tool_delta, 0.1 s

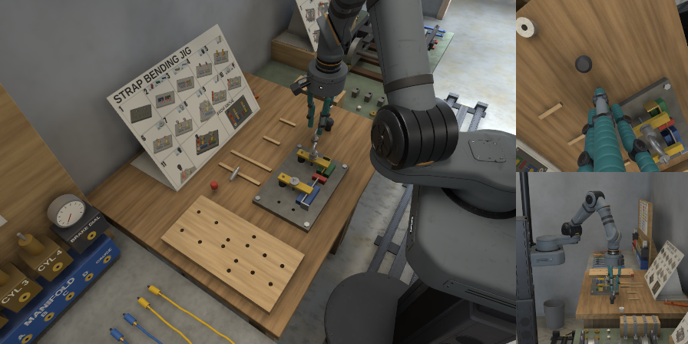R 168 671 728, 0 100 0, 92 0 -40, 30. Base. Camera 741, -1 77 63, 100 2 0

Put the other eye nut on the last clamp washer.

R499501517500500501500 B500500500
